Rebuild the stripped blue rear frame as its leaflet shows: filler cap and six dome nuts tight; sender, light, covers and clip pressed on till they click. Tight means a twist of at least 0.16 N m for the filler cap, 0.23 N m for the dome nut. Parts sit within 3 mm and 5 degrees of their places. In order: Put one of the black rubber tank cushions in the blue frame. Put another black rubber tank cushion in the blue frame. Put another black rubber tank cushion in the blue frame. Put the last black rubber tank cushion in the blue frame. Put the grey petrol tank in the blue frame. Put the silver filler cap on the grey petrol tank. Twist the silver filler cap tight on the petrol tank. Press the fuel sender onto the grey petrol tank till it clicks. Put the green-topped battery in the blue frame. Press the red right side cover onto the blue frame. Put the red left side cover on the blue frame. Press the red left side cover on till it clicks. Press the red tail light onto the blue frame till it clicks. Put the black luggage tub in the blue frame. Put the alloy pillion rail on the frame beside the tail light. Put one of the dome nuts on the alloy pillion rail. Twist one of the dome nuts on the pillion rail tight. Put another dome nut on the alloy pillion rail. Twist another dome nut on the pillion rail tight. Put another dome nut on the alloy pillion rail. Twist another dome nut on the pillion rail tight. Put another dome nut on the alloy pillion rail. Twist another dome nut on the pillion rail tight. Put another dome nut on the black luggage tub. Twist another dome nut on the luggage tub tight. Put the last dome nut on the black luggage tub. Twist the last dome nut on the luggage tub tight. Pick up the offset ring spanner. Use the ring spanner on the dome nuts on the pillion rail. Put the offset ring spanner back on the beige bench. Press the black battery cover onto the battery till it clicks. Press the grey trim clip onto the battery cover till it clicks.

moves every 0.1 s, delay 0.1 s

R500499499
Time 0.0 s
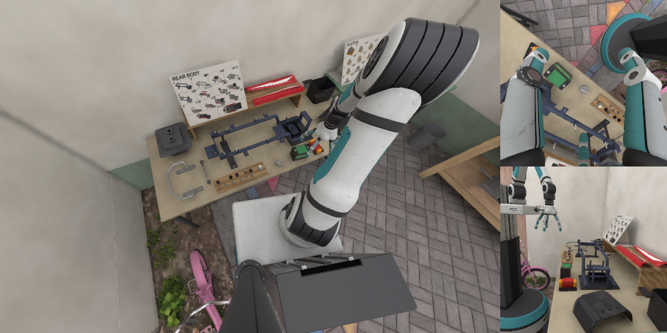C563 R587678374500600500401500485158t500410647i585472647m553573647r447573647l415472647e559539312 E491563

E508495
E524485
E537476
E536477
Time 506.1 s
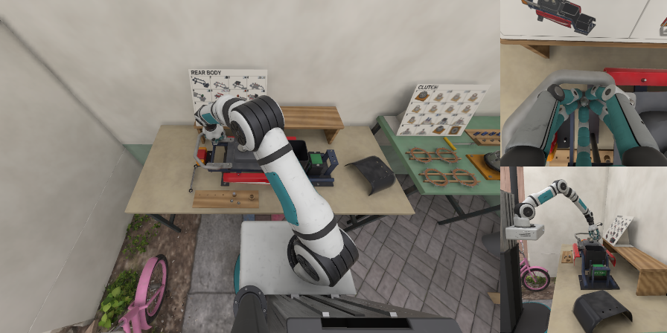C557 R453678416501593538560530426020t500482646i517494646m511515646r489515646l483494647e504566322 E500557

Rt500502500i499500500m499499500r501499500l503501499
Rt500505500i496501500m498497500r502497500l505502499
Rl505502500
Rt500505500i496501500m497496500r499500500l504502500
Rt500505500i496502500m497496500r499501500l505502500
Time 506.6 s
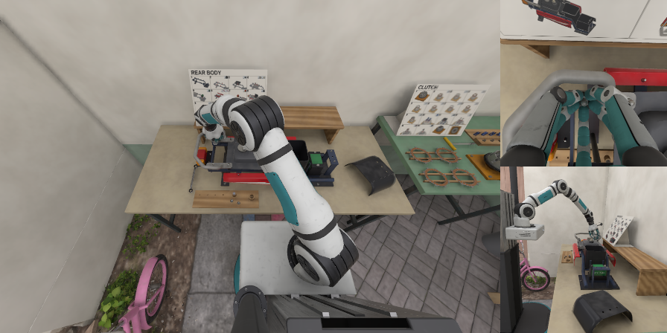C557 R453678416501593537560530425015t500486647i515495646m509513646r490513647l486495647e504566322 E500557

Rt500505500i496502500m497496500l505502500
Rt500505500i495502500m500500499l501500500
Rt500500499i495501500l500500499
Ri494501500m500500499
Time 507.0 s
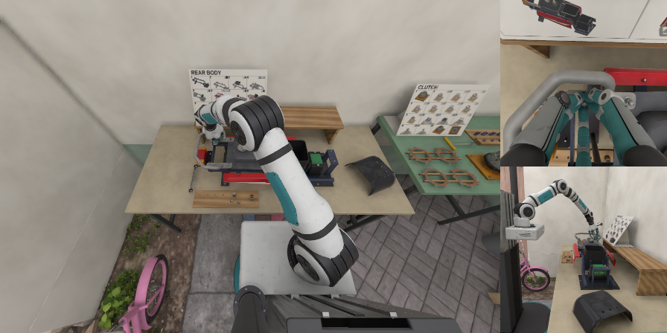C557 R453677416501593538560530425012t500490648i512497647m509512648r489514647l488497648e504566322 E500557

Rt500505497i495501496m496494497r503496498l508502496
Rt500510495i489503492m492489494r506492494l514504493
Rt500514494i485505489m490486491r509488492l519506490
R501499499500505502500t500511494i486505491r507490493l516505490
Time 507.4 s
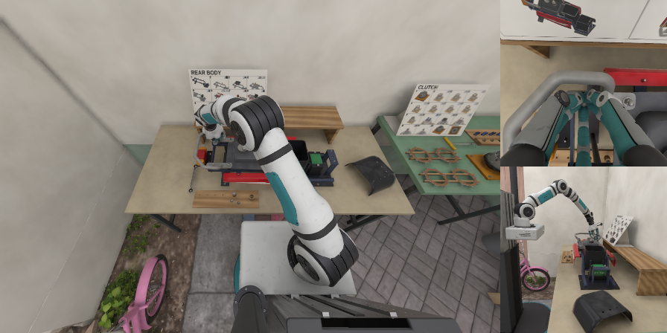C557 R453677416501593538560530425009t500491646i509497647m508511647r491513646l489497647e504566322 E500557

R502499498500522509500t500512493i486505490m489487490r508489492l517506489
R502500498500539516500i486505491
R501500498500547519500
R501500498500549520500i488506492r506487493
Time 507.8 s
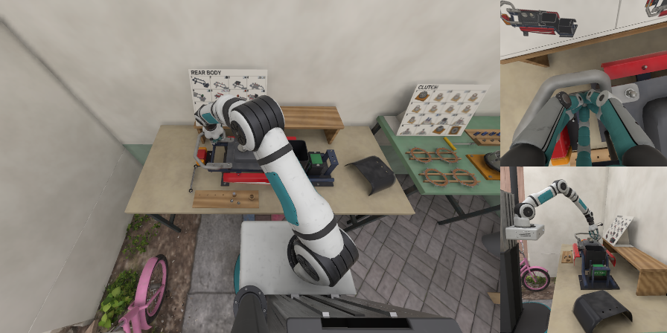C557 R454677416500593537531535412009t500492647i508496646m509510647r492514646l490497647e504566322 E500557

R500500498501549520500
R500500498501549520500i489508492m485489490r505488494l518504489
R500501498500548520500m483490490r504490494l518503489
R500501499500548521500
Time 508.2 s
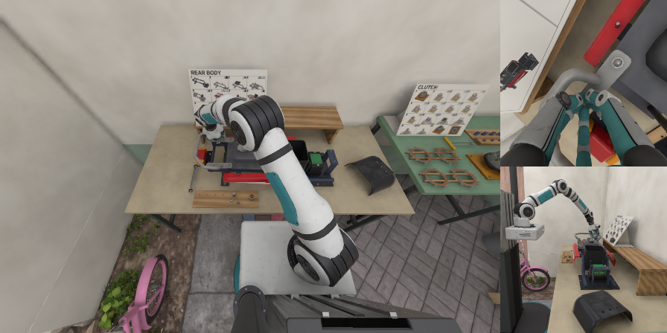C557 R454677416501593538456534417008t500492647i507495646m513508647r492510645l490498647e504566322 E500557

R499501499501549521500t501512493i491509494m481491489r506494496l518503489
R498501499501549520500
R498501500501549520500t501511493i492507494m481490488r508497496
R498502501501549520500
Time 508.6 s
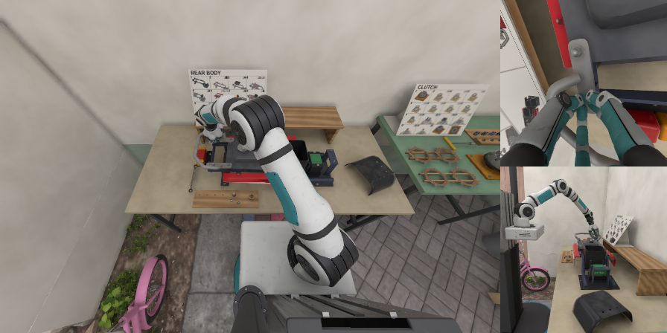C557 R454677416501593537406514469006t500493646i507497645m509511647r490508645l492495647e504566322 E500557

R497502501501548521500t500510494i492506494m485487488r509494493l515506489
R497501502501548521500i492506495m486488489r509494494l516505490
R498501503501549521500t500508496i493505496m488489491r508496496l512506492
R499502503500549520500t500504498i494502497m498494498r500501501l507505496
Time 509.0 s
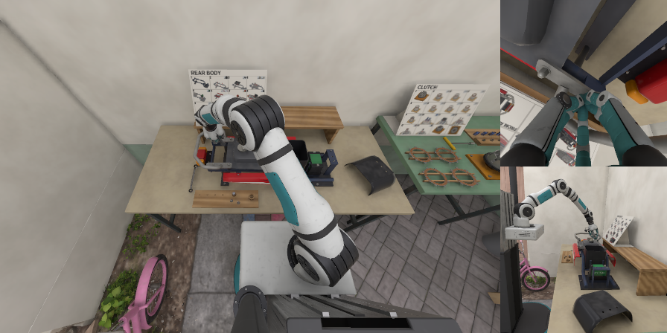C557 R454677416501593538409485538002t500494646i507497645m505509645r493508643l492495646e504565322 E500557

R499502503500548520500m499494498r499500501l506505496
R499503504501548521500
R500503504501549521500
R500503504501549520500
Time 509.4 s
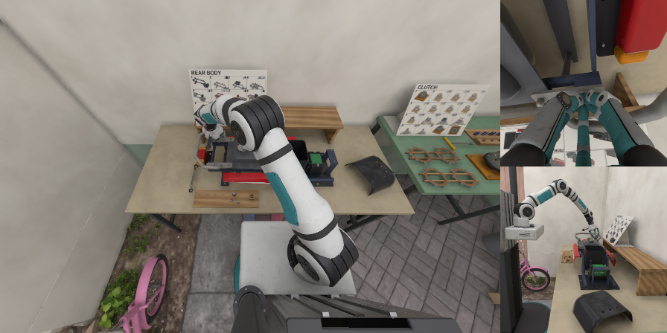C557 R453677416501593537463466586003t500493646i507497645m506509646r493509644l493496646e504565322 E500557

R500504504501549520500t500505497i495503497m496495496l507503496
R501504504501549521500m495495496r502499499
R501504504500548521500
R502504504500548520500l507502497
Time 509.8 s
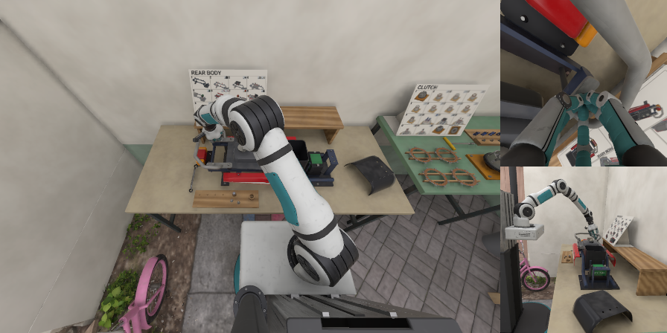C557 R453677416501593538538465585004t500493646i508498646m507509646r493509644l492496646e504565322 E500557

R502504504500549520500m494495496
R502504503501549520500l507501497
R503504503501549520500m495495496l508501496
R503504503500549520500
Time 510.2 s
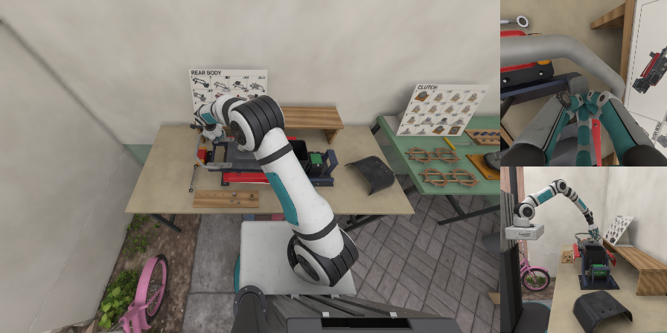C557 R453677416500593537592485537004t500493646i509498646m507509646r493510644l492496646e504565322 E500557

R503504502500549520500t500506497
R503504502500543517500
R502504501500525510500
Ri494502496l509500495
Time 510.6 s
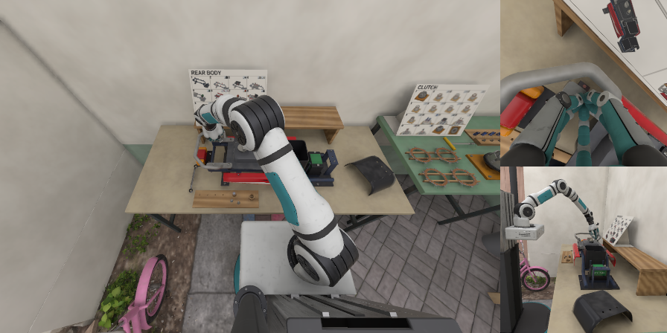C557 R453677416500593537595512470004t500492647i509498646m507509646r494510644l491497647e504566322 E500557

Ri493502496l509503495
Rm496496497
Rt500504498i495501497m497497498r500498499l506502497
R503503501t500501499i498500499m499499499r500499499l502500499
R503502501t500499500i501500500m500501500r499500500l500499500
R502501500t500499500r500501500l500499500
R502500500t500499500i501500500m501501500r499502501l499500500
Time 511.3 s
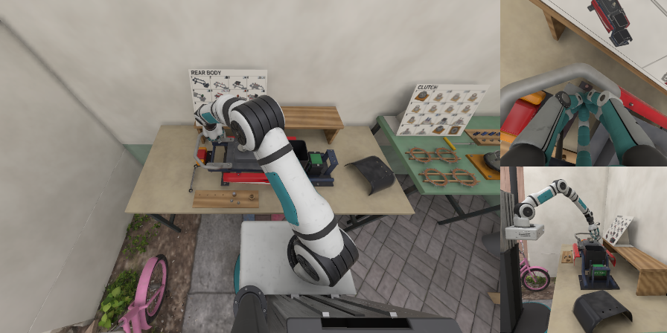C557 R453677416500593537592515463006t500491647i510498646m507509645r493510643l489497647e504565322 E500557

R502499500501499500500t500499500i502499500m501501500
R502498500501493497500t500497500i504499500m502503500r497504501l497499499
R501498500500475490500t500493499i506498500m504505500r494508501l494498498
R501499499500459483500i505498500m503504500r494508501l494498498
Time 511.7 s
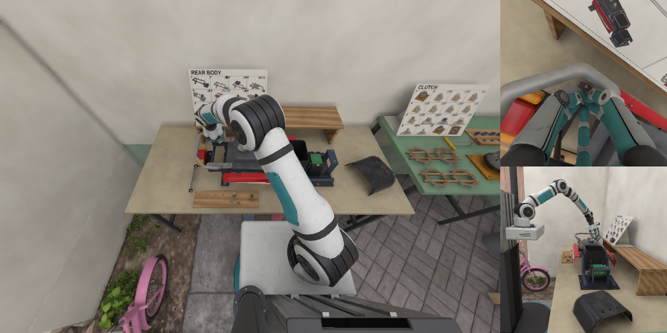C557 R454677416500593538594513467011t500488647i512497646m508511646r492512644l486496648e505565322 E500557

R501499499500453481500m501503501r496505502l496499500
R500498499500452481500i504497501m500500501r499501502l499500501
R501498499500452481500i502499501l501500501
R501498499500452480500r501498500
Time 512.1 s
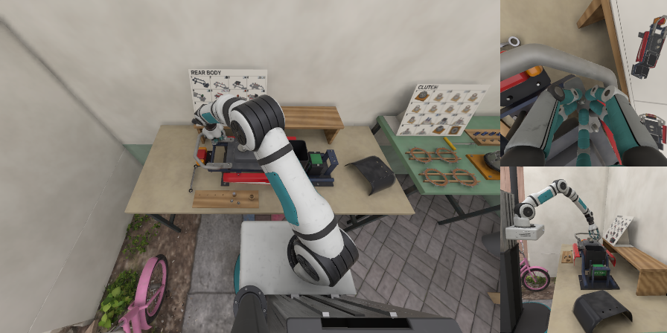C557 R453677416500593538591484539023t500482646i517495646m510515646r487519646l481494647e505565322 E500557

R501499500500452480500r501498500
R501500500500451481500m502501501r501498500
R501499500500451481500m503502501r502497500
R501499500500452480500i499500500m504503502
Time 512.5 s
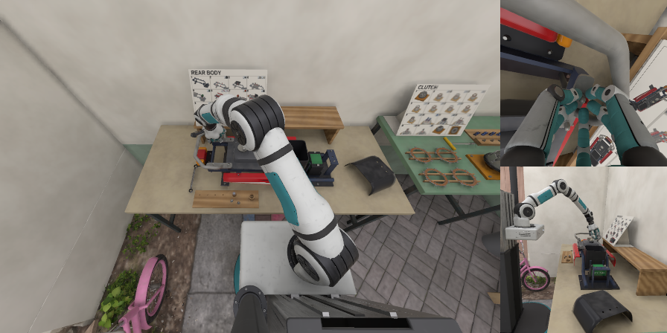C557 R454677416500593538545466583020t500482646i518494647m508512645r488517647l483494647e504565322 E500557

R501499499500452480500m503503502
R501499499500452480500m501501501
R501498499500452481500
R500499500500451481500m499500499
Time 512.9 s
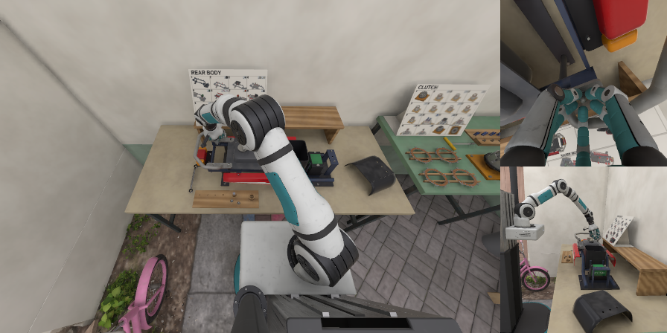C557 R454677416501593538470464588019t500482646i517494647m512515647r489512646l483494647e504565322 E500557

R501499500500451480500r500504501
R501499500500452480500r499505502
R500499500500452480500r499505503
R501499499500452480500r499503502
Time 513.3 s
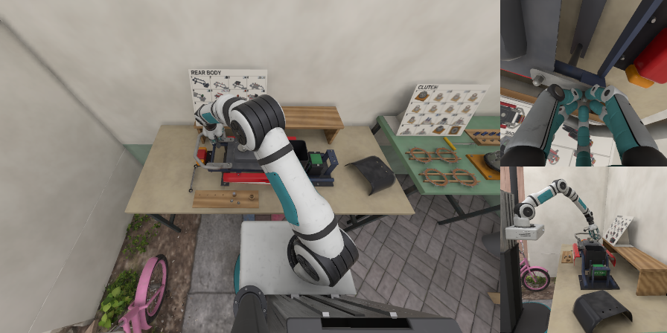C557 R454676416500592538412482544019t500482646i517495647m511515646r490514646l483494647e504565322 E500557

R501499498500452480500r499500500
R501499499500451481500r500498499
R501499500500451481500l497501501
R501499500500452480500l496501501
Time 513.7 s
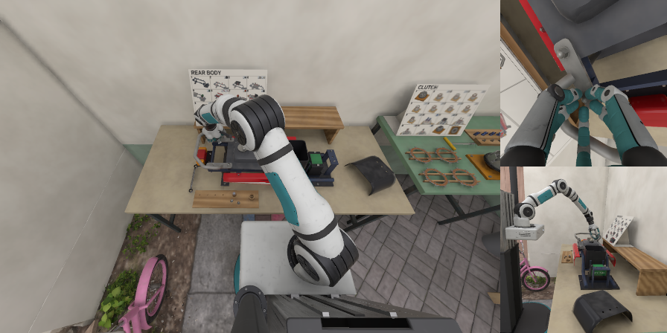C557 R453677416500593538404511475021t500482646i517495647m511515646r489515647l486494646e504565322 E500557

R501499500500452480500l495501501
R501499500500452480500l495500501
R501498499500452480500l499500500
R501498498500451481500
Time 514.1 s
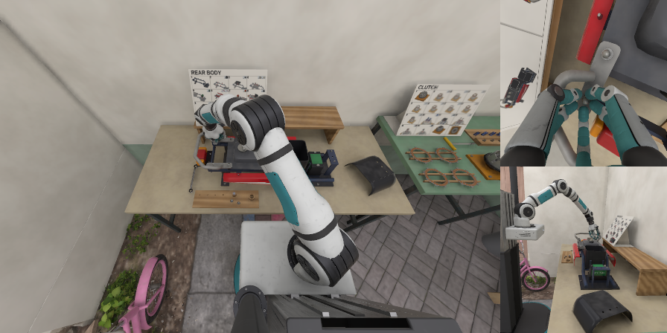C557 R454677417501593538458535416020t500482646i517495647m511515646r489515647l481495647e504565322 E500557

R501499499500451481500l501500500
R501500499500451480500
R501502499500451480500
R501502499500461484500
